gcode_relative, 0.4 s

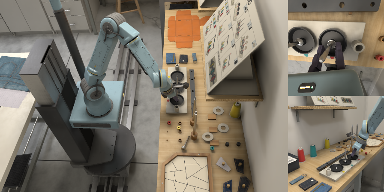R 523 -63 51, 41 10 -90, 23 -97 0, 29. Base. Camera 535 -960 1169, -13 63 -77, 99 8 -10

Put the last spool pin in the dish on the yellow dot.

G91 G1 X-0.5 Y-6.0 Z66.6 A0.3 B-0.5 C1.1 S12.0
